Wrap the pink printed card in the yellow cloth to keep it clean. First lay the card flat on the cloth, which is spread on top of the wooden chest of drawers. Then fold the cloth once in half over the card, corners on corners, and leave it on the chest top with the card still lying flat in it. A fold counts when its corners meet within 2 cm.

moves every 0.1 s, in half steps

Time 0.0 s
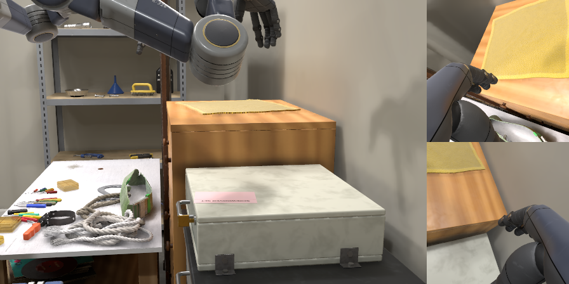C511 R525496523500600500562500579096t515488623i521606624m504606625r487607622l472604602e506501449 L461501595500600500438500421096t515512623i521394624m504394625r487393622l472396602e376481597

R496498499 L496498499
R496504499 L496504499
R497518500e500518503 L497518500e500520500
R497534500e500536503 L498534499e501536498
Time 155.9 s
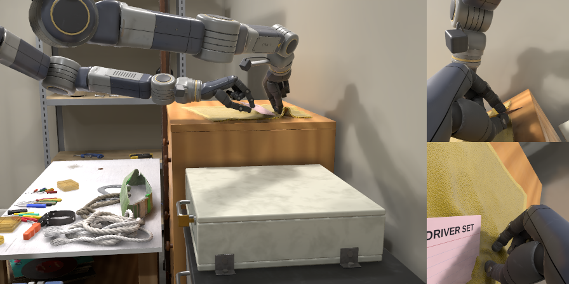C511 R552543590525596512479493598006t515532624i515562626m506544574r490541566l478539560e505495495 L528538562577564497436576492000t515460623i517446624m507456566r490458558l478459552e397518580

L489496494
L494496495
hold
hold
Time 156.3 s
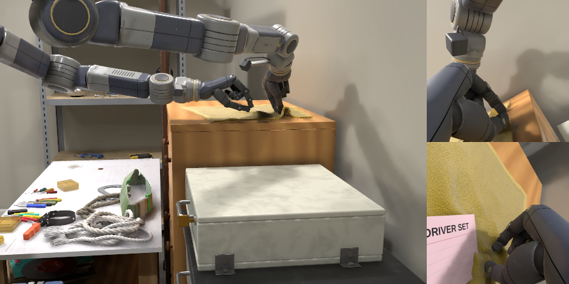C511 R552543590525596512479493598006t515532624i515562626m506544574r490541566l478539560e505495495 L527537561577564497436576492000t515459623i517448624m507456566r490458558l478459552e396517581

Lt500498500
hold
Lt499504502i499496502m499501508r500502508l501502507
R493510499500502503500t505499501 L496498499t500501501i500499501
R493510499502504504500 L493498496t501496499i501503499m500500502r500500502l500500502
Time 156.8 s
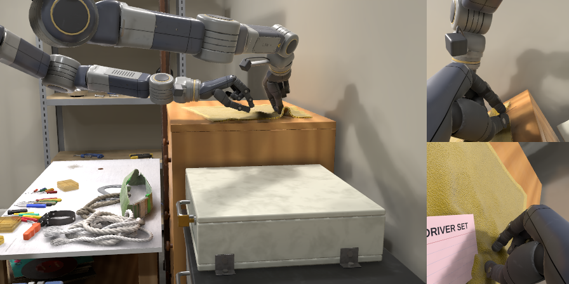C511 R552543590525596512480493598006t515532624i515562626m506544574r490541566l478539560e505495495 L527537561577564497436576492000t515461624i516445625m506457572r490460564l479461558e396517581

R496510499501508506500 L491496495t501496498i501503498m500499501r500500501l500500501
R497510497501512508500 L489496494t500501500i499499500m500500501
R496510499502514507500 L489496494501496498500t500508501i499493501m500500502l500500502
R496510499502514507500 L493496496501490498500m500500502r500500502
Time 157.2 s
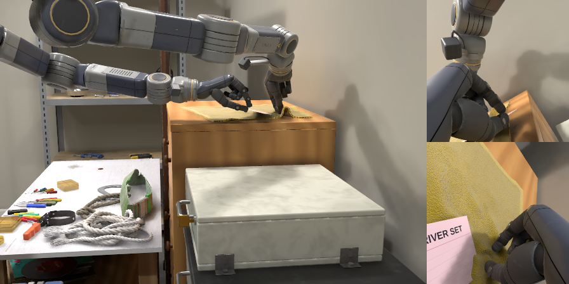C511 R552543590522597512488491599006t515532624i515562626m506544574r490541566l478539560e505495494 L526537559577564499436577492000t515461624i516445624m506457573r491460565l479461559e396515582

R497510497502512510500t505498501 L495496496501482498500t500507501i499494501l500500501
R497512497502512510500 L495498496503478497500
R497512497504514508500 L497500497504474498500i499497500
R497512497502514507500 L497500497504474498500t500502500
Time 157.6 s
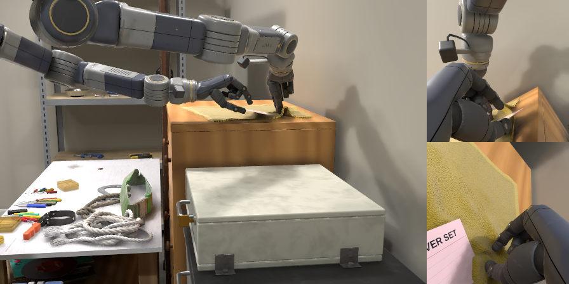C511 R553543590518598512498488599005t515533624i515562626m506544574r490541566l478539560e506495492 L525537559577563512439578483005t515468625i515439625m506456574r491460566l479461560e399513581

R497512497502512507500t506496501 L498500499504474498500i500498500
R496512499504512508500 L497500500504474498500t500502500i500498500
R496512499502512507500 L497498500504474498500
R494512498501508506500t506495501 L498498499504474498500t500502500i500498500e524520465
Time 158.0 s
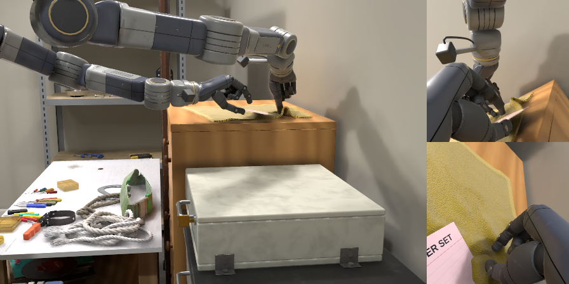C511 R553543590515598512508486599004t515533624i515562626m506544574r490541566l478539560e506495491 L525537560574561529445579474008t515470625i516437625m506456575r491460566l479461560e404515576

R494512498502504504500 L498498499504474498500e521530458
Rt506494501 L497500497506474499500i500498500e520532454
L498500499504478498500t500501500
Rt506493501 L498500499504484498500i499499500e515514469
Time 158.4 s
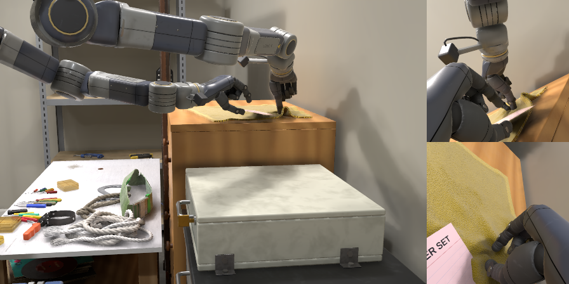C511 R553543590514598513510485598004t515533624i515562626m506544574r490541566l478539560e506496491 L525536560567559544451581467011t515471625i516435625m506456574r491460566l479461560e408521567

L497500500503490500500
Rt505492502
hold
hold
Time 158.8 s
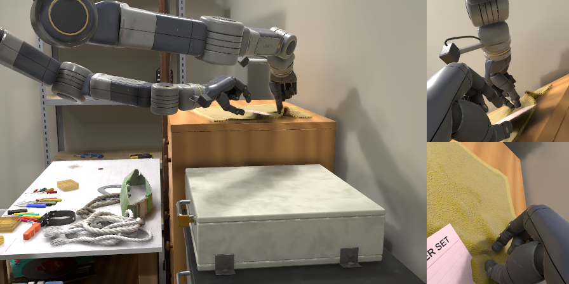C511 R553543590514598513510485598005t515533623i515562626m506544574r490541566l478539560e506496491 L525537560565559548452581466011t515472624i515435625m506456574r491460566l479461560e409522564

Rt505492503 L499500502
L502504501498500499500e498512490
Rt505491502 L503510503e499516486
L505514504e500512487
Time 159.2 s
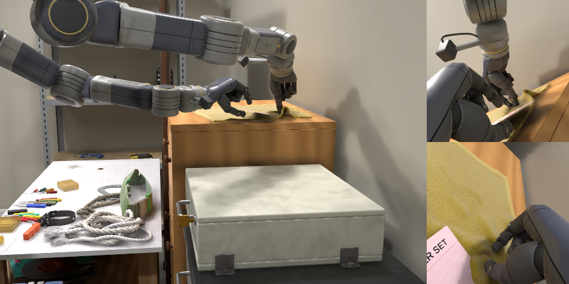C511 R553543590514598513510485598005t515532624i515562626m506544574r490541566l478539560e506496491 L525538560566559547453581465011t515472624i515435625m506456574r491460566l479461560e409524563

L508510506
Rt505491502 L511506509
L512502510
Rt505490502 L514498511
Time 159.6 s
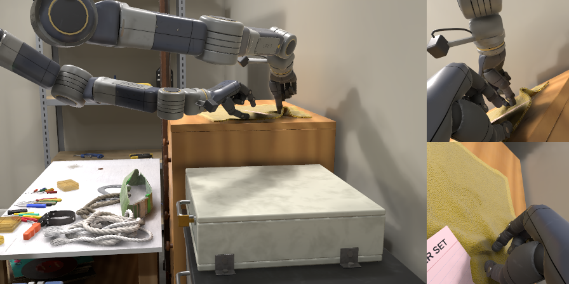C511 R553543590514598513510485598006t515532624i515562626m506544574r490541566l478539560e506496491 L529540562566559547453581465011t515472624i515435625m506456574r491460566l479461560e410524561

L515498513
L515500513
L514498511
L514498511
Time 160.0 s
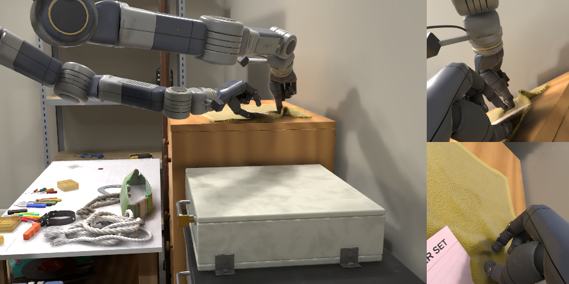C511 R553543590514598513510485598006t515532624i515562626m506544574r490541566l478539560e506496491 L532540565566559547453581465011t515472624i515435625m506456574r491460566l479461560e412522559

L512498510
Rt504490502 L508498506
L502500504
hold
